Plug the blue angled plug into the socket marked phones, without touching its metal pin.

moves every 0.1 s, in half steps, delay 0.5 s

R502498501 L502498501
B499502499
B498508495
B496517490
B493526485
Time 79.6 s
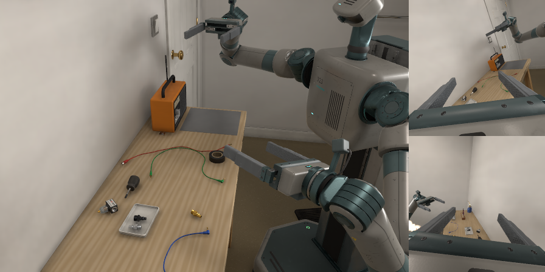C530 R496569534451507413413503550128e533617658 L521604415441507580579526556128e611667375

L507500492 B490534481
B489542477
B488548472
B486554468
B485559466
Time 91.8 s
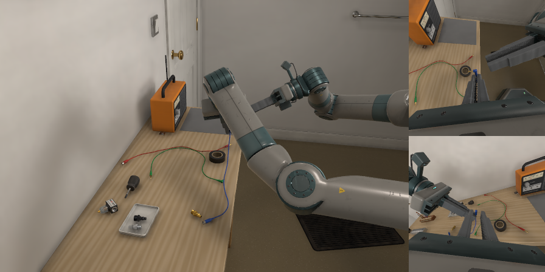C530 R525625500410542489512549586022e627645563 L518636494518581555598482495004e549615391

R457516491507500500500
R461516491507500500500
R471510495
R484506495
hold
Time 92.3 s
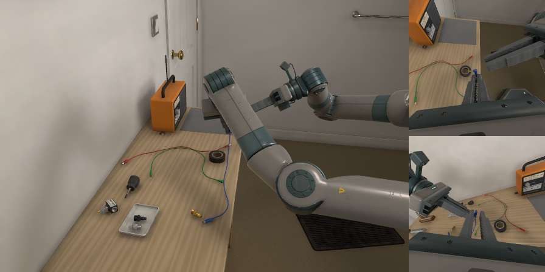C530 R524626500410542490512548587018e626645562 L518636494518581555598482495004e549615391

hold
hold
hold
R501496498500500500482
hold
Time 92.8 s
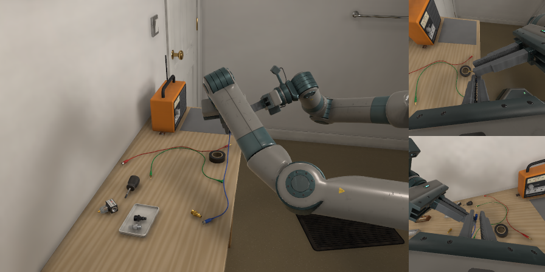C530 R516629498410543491512545589018e621648559 L518636494518581555598482495004e549615391

hold
hold
hold
hold
L502498497500500500517
hold
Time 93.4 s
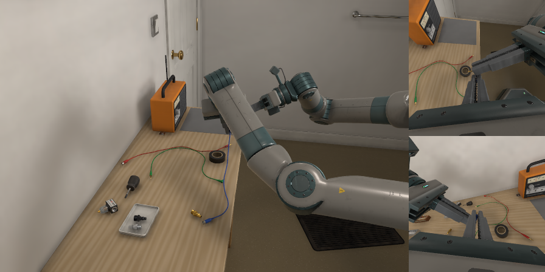C530 R516629498410543491512545589007e621648558 L518636494518581555598482495004e549615391

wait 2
L501488491500500500508
L498474483
R494498506502500501500 L492450465500500500515
R480500523508502502500e504492505 L488428449
R457504547514502504500 L485418443502500501508
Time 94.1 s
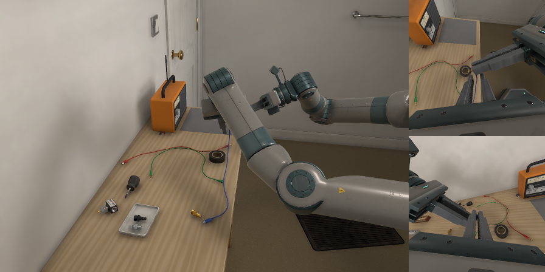C530 R516629499410543491513545589007e621648558 L518636494518581555598482495021e549615391

R435510573520504505500 L486426448
R422520591525504505500 L491446463
R420528606527506506500
R428536613526504508500
R440544620526504508500e529500514 L503494495
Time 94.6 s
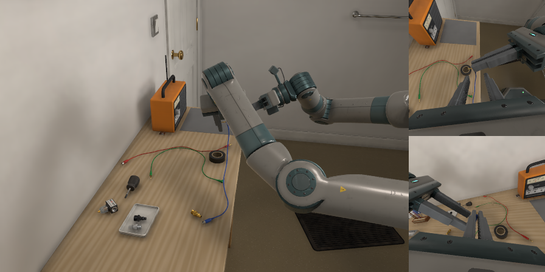C530 R515629500410542492513544589007e621647559 L517630490518581555598482495044e548612389

R454550624526504508500e537498519
R467552626524504507500
R480556627522504506500
R492558627522504506500 L502498497
R501560627522506506500
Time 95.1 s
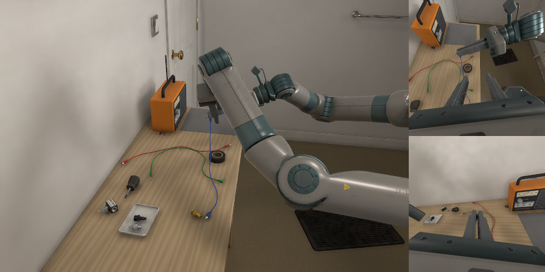C530 R500634518408540501514530595007e623646560 L515620483517581556598482495052e547607385

R505560628522506506500e545500514
R503560627520504505500e537496512
R501560627519504504500e526494510
R490556619514502504500
R471548606
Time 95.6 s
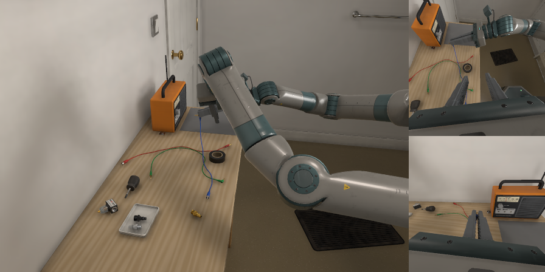C530 R492645544407535509515515598007e632646565 L515620483517581556598482495052e547607385

R458534584
R451522557
R452510535
R455502518
R462498510
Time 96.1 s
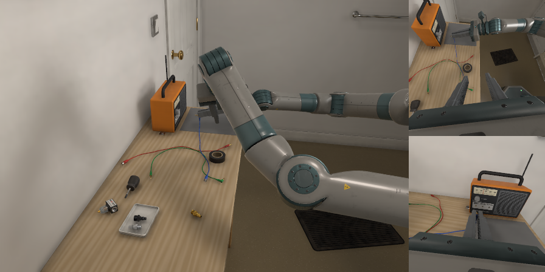C530 R492658570406530516517502599007e640645567 L515620483517581556598482495052e547607385

R470496504
R481496501
R491496499
hold
hold
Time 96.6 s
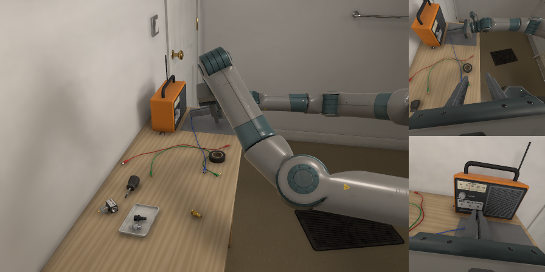C530 R482664583406530516517500599007e631643565 L515620483517581556598482495052e547607385

hold
hold
hold
hold
hold
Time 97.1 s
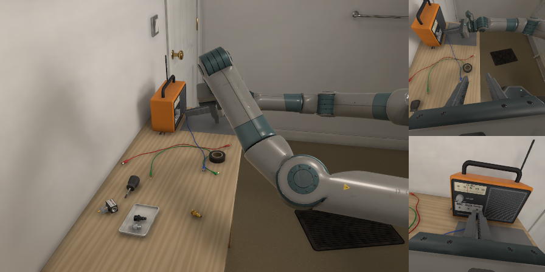C530 R478664584406530517517500598007e626643564 L515620483517581556598482495052e547607385

hold
hold
hold
hold
hold
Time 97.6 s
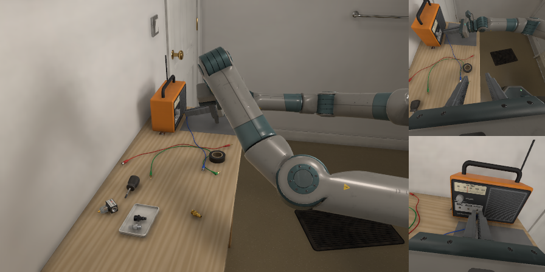C530 R478664584406530517517500598007e626642564 L515620483517581556598482495052e547607385

hold
hold
hold
hold
hold
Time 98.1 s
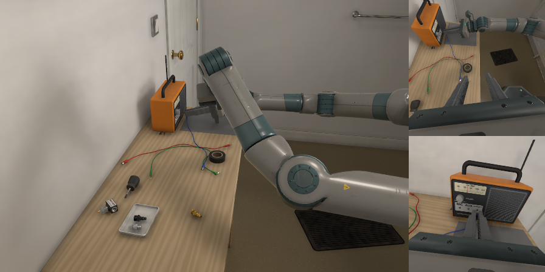C530 R478664584406530517517500598007e626642564 L515620483517581556598482495052e547607385

R497496498
R491496499
R484496500
R483496502
R487496499
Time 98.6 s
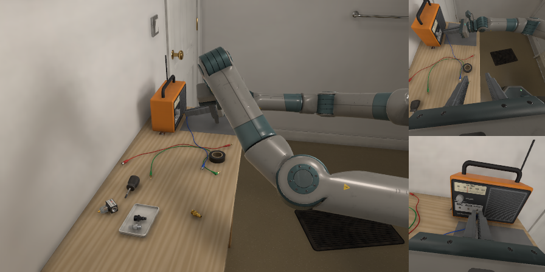C530 R478664584406530517517500598007e626642564 L515620483517581556598482495052e547607385

R494496499
hold
hold
hold
hold
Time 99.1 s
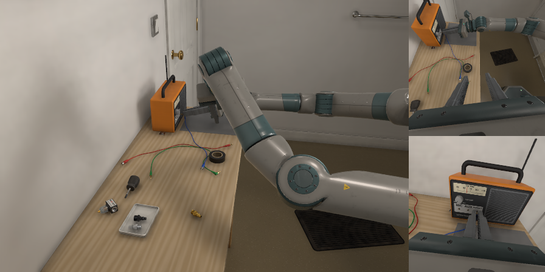C530 R475664584406530516517500598007e624642563 L515620483517581556598482495052e547607385

hold
hold
hold
hold
R496494495
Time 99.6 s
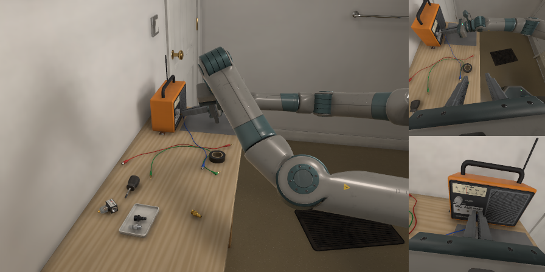C530 R474664585406530517517500598007e623642562 L515620483517581556598482495052e547607385

R490494497e479492493
R485494498e475490491
R482494499e472492489
R482496499e472494489
R484496500e476494489
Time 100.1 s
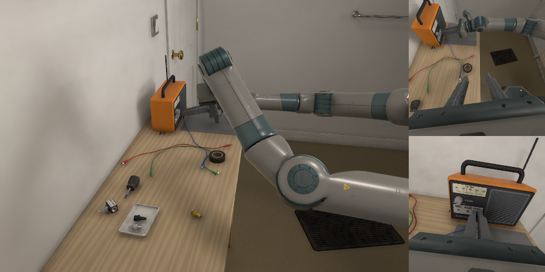C530 R474664585406530517517500598007e623642562 L515620483517581556598482495052e547607385

Re478496490
hold
R497494498
R505494496
R507494495
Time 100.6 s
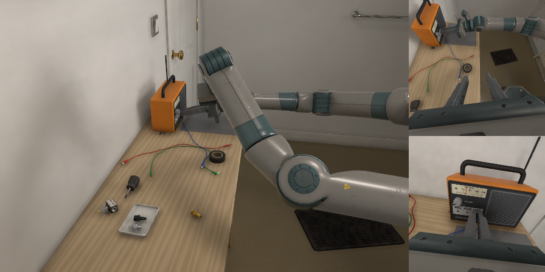C530 R473664585406531516517500598007e620640562 L515620483517581556598482495052e547607385

R508494493
hold
hold
hold
hold
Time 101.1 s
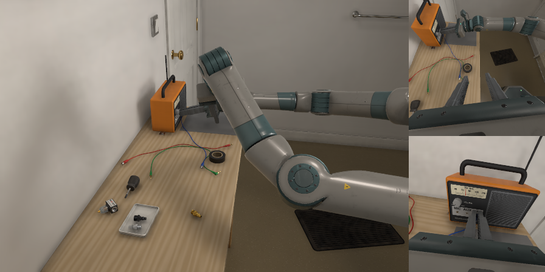C530 R471664585406530517518500598007e619640561 L515620483517581556598482495052e547607385

hold
hold
R507494495500500500519
hold
hold
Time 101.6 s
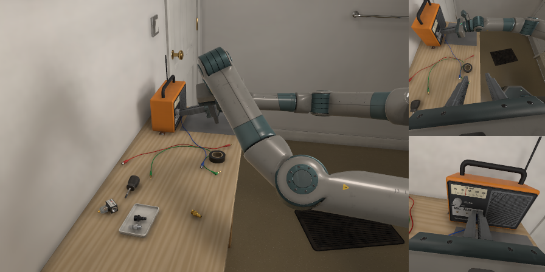C530 R471664585406530517518500598007e620641561 L514620483517581556598482495052e547607385

hold
R509500496
R520496493
R541484489499498497509
R563470483499494490500
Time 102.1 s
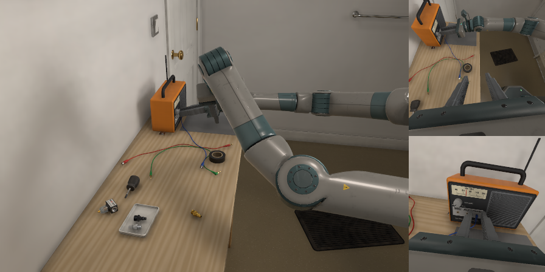C530 R472663585406530517518500598026e620641561 L515620483517581556598482495052e547607385

R581456480498490483521
R594446478497488473500
R591446474496486470528
R578452476496486470500
R558466480497488477500
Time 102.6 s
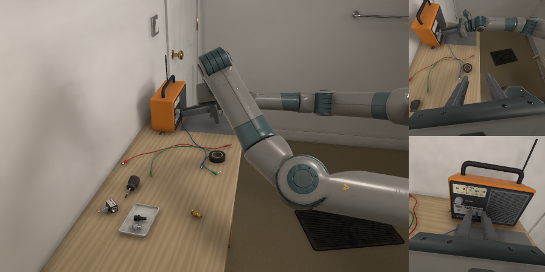C530 R476662584406530516517500598026e623641563 L515620483518581556598482495052e547607385

hold
hold
hold
hold
hold
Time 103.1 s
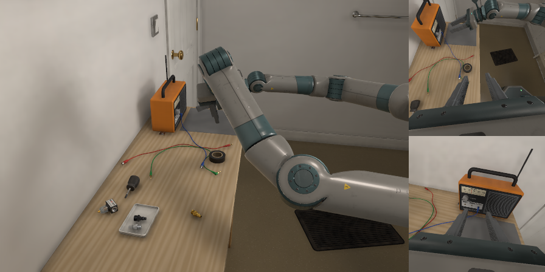C530 R492653581412546509510500600054e636628572 L515620483517581556598482495052e547607385

hold
hold
hold
R503496499
hold
hold
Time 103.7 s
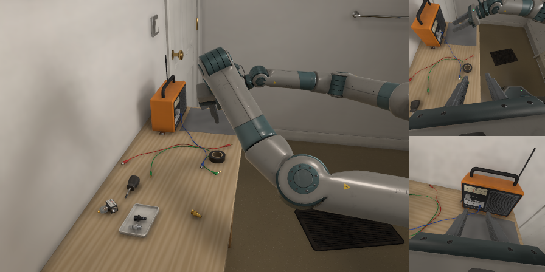C530 R495651580414550506507500600054e639625573 L515620483517581556598482495052e547607385

hold
L503502502501512510500
L505506507504528521496
L505514515506548538500
L505522519508562551497
L502532520508572558500
L499540518506576561497
L494546518503578564500
L493550517500578564497
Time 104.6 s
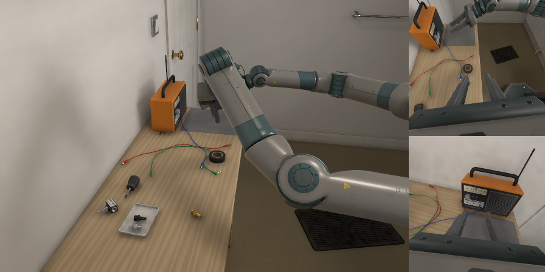C530 R495651580414550506507500600054e639625573 L515621484517582555598489486048e547607385

L491556516498578564500e505510507
L489560515495576564500
L484562512493576565500
L482564511489578563495
L481568510485578563500
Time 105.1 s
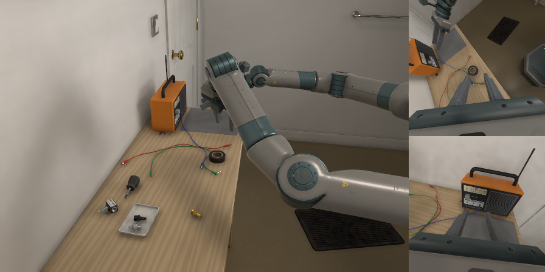C530 R495651580414550506508500600054e639625573 L514628488510585551575527440039e548608388

L479572509483578562500
L478574506479576561500
L476576505477576560495
L475578504472576560500
L475580504470574556500e509516517
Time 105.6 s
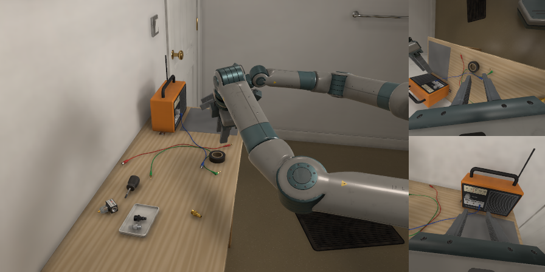C530 R495651580414550506507500600054e639625573 L511641491497589545515545412034e548611389

L478584501472562549500e507518511
Re491496499 L481586501478548538500
L489576498486530524500
L495558497
L501540498
